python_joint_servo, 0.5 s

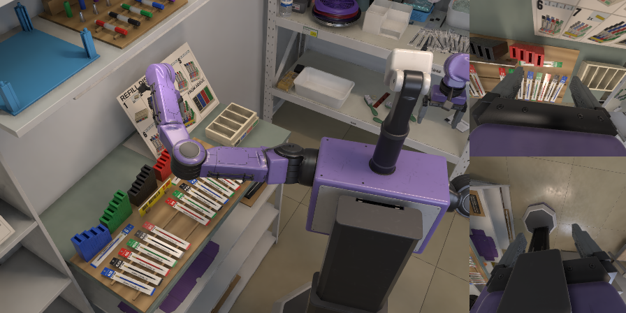R joints 150 50 58 119 -15 -109 93, 383 -183 297, 0 0 -100, 0 -100 0, 94. L joints 69 118 116 87 63 118 2, 258 688 212, 5 -3 -100, 94 -35 6, 94. Torso joints 761. Base. Camera -791 170 1265, 66 18 -73, 25 -97 -1
right.servo_j([2.627, 0.879, 1.010, 2.074, -0.270, -1.909, 1.619])
right.gripper.move(0.094)
left.servo_j([1.199, 2.065, 2.031, 1.523, 1.098, 2.062, 0.036])
left.gripper.move(0.094)
torso.move(0.761)
base.move(0.000, 0.000, 0.000)

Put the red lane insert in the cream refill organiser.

left.servo_j([1.179, 2.109, 2.043, 1.520, 1.037, 2.117, -0.012])
